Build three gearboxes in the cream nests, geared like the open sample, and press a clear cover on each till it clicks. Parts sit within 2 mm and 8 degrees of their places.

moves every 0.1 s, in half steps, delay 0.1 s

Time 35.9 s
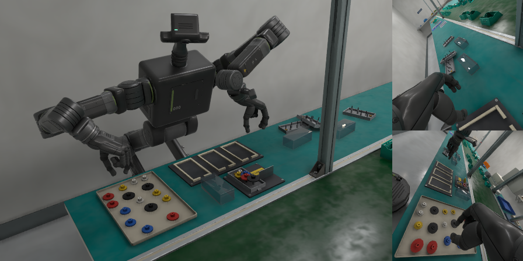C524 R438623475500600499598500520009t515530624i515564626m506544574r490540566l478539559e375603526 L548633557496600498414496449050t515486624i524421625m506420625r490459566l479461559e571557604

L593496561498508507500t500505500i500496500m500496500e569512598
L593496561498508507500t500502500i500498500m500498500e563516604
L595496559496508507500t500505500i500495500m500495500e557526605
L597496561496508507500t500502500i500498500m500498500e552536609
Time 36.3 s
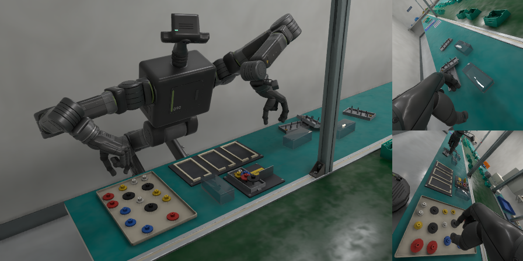C524 R438623475500600500598500520009t515530624i515564626m506544574r490540566l478539559e375603526 L567632570490599495412489454058t515490624i524417625m506417625r490459566l479461559e586560626

L595498561498508507500t500505500i500496500m500495500e549554605
L595498561498506507500t500502500i500498500m500498500e544568604
L595502561496504509500t500503500i500497500m500497500e533572601
L595506561494504510500e524578597
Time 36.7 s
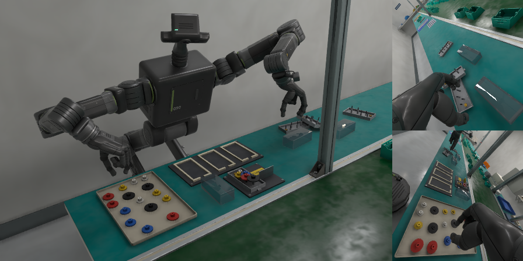C524 R438623475500600500598500520009t515530624i515564626m506544574r490540566l478539559e375603526 L587632582484598493410483459066t515494624i524413625m506412625r490459566l479461559e596570649

L595510559495502512500e514574591
L592514558495500512500
L578512549497500511500
L554508536498500507500e500540533
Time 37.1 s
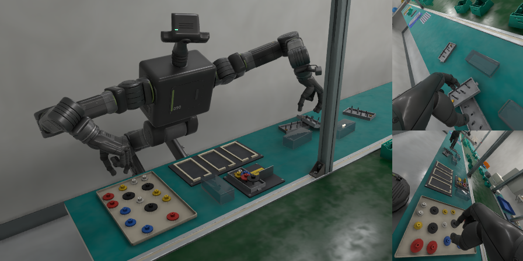C524 R438623475500600499598500520009t515530624i515564626m506544574r490540566l478539559e375603526 L606634594475596489412473462069t515495624i524411625m506411625r490459566l479461559e599586669

L528502520
hold
L500498500500500500500
hold
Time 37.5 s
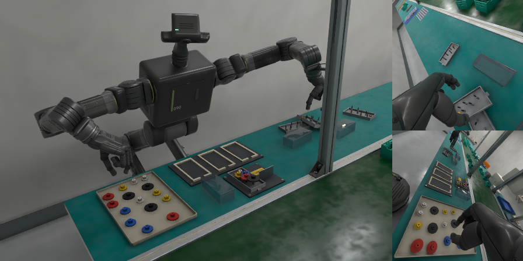C524 R438623475500600499598500520009t515530624i515564626m506544574r490540566l478539559e375603526 L614636599472595488413469462069t515495624i524411625m506411625r490459566l479461559e599591674

hold
hold
hold
L498498500
L496498499
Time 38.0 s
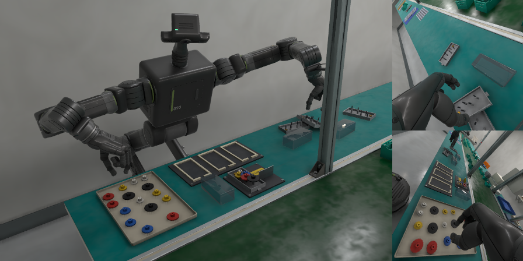C524 R438623475500600499598500520009t515530624i515564626m506544574r490540566l478539559e375603526 L614636599472595488413469462069t515495624i524411625m506411625r490459566l479461559e599591674

hold
hold
hold
L498504499500500498500
L492512494501500496500t500499500i500501500
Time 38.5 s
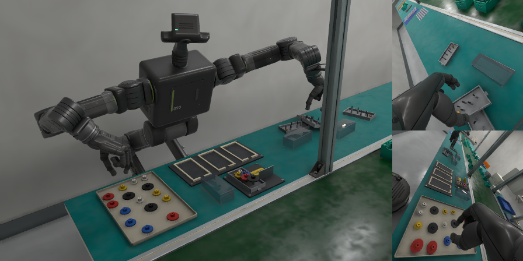C524 R438623475500600499598500520009t515530624i515564626m506544574r490540566l478539559e375603526 L613636599472595488413469462069t515495624i524411625m506411625r490459566l479461559e599591674

L489524490m500502500
L487530489501500496500
L487532491501500496500m500501500
L488530495
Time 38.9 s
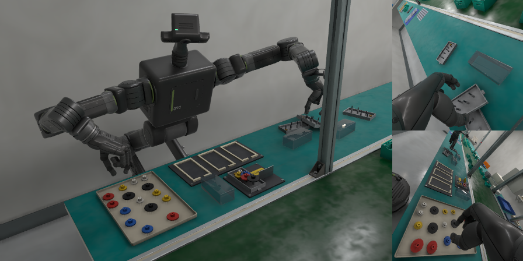C524 R438623475500600499598500520009t515530624i515564626m506544574r490540566l478539559e375603526 L612640597474596489412472462067t515494624i524412625m506412625r490459566l479461559e599591672

L491526498
L494520499
L496512501
L496506501
